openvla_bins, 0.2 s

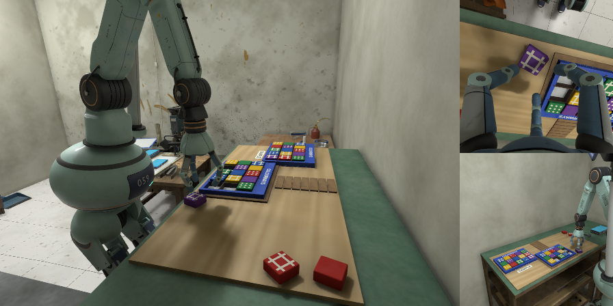R -85 83 742, 5 96 29, 56 -27 79, 65, tips 0 -40 147, 35 20 146, -35 20 147. Base. Camera 366, -5 -96 -29

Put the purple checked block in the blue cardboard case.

118 137 127 129 134 130 117 128 128 128 128 128 128 128 128 128 128 128 128
